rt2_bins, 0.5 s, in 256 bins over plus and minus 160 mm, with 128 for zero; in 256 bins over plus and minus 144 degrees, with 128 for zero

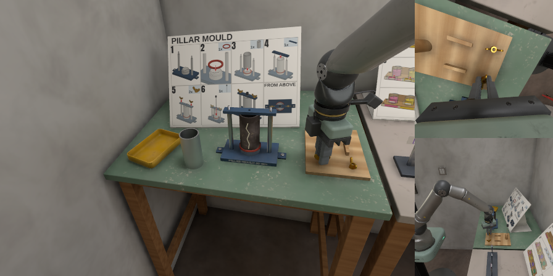R 544 132 34, 0 0 -100, -92 -39 0, 12. Camera 8 213 460, 77 30 -57, 29 -95 -11

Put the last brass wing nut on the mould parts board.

0 128 128 121 128 128 128 255
